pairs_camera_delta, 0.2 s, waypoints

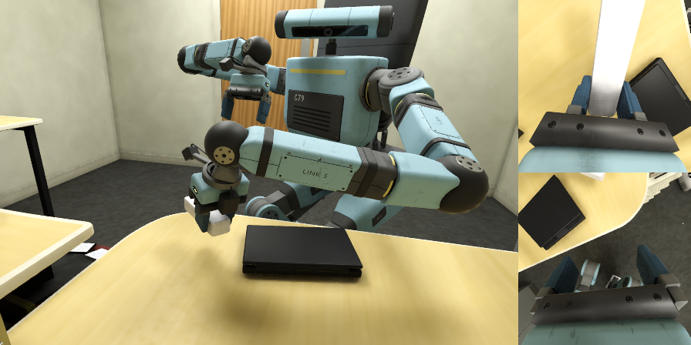R -41 -148 776, -20 98 -3, -89 -17 41, 94. L -90 90 588, -22 79 57, 83 -16 54, 42. Camera 387, 3 -94 -33

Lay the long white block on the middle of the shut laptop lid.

R: position x=+59 y=+59 z=-11 rotation rx=-9.4 ry=-14.6 rz=-1.8 | L: position x=+80 y=-17 z=+26 rotation rx=+0.2 ry=+16.3 rz=+5.6 grip=-10
